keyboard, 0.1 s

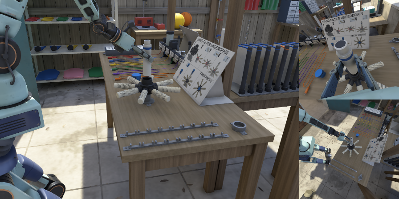R -8 301 1136, 70 59 40, 49 0 -87, 38. Base. Camera 534, 1 42 91, 100 -2 0

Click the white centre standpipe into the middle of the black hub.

> f5 x38
